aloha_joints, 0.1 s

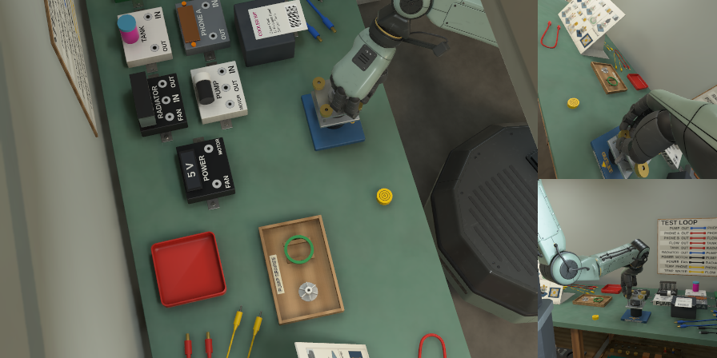R joints 50 13 85 32 -79 -61, 498 -321 133, 0 0 -100, 98 18 0, 11, tips 23 40 148, 31 73 149, 7 69 148, -13 51 68. Torso joints 825. Base. Camera 1051 163 1591, -20 -29 -94, -83 56 1
[0.876, 0.222, 1.490, 0.560, -1.385, -1.068, 0.10, 0.023, 0.040, 0.148, 0.031, 0.073, 0.149, 0.007, 0.069, 0.148, -0.013, 0.051, 0.068, 0.825, 0.000, 0.000, 0.000]

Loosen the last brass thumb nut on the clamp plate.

[0.885, 0.274, 1.419, 0.602, -1.455, -1.210, 0.00, 0.024, 0.077, 0.130, 0.028, 0.055, 0.142, 0.006, 0.054, 0.140, -0.013, 0.051, 0.067, 0.825, 0.000, 0.000, 0.000]
